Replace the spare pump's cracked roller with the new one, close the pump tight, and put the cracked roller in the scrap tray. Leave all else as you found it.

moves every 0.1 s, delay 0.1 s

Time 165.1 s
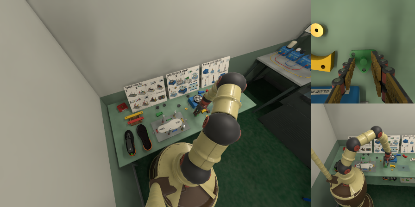C557 R609747378499600500409500459034e584588329

R499499500500500500476
hold
hold
R499498498
hold
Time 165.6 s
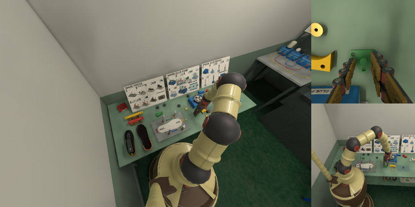C557 R609747379499600500409500459027e584588329

hold
hold
hold
R500496499500500499495
R500486499
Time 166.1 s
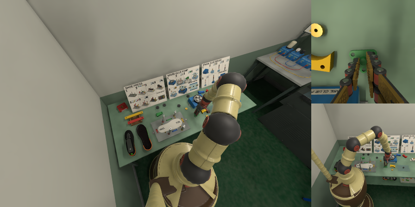C557 R609747379499600500409500459014e584588329

R499474499
R500460501
R500451503
R501445507
R502446511
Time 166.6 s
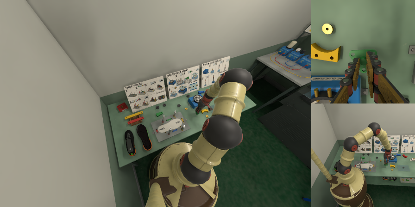C557 R609732379500600501409501459014e581578323

R504449518499501501500
R506453526
R508464537
R510477545
R510492550
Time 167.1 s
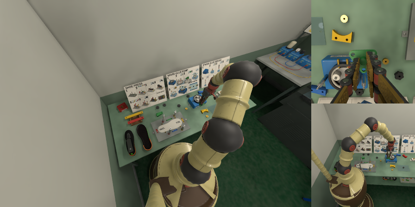C557 R612706394499600500409499460014e578570323

R510503550501501499500
R509517544
R507526536
R504530521
R501527508
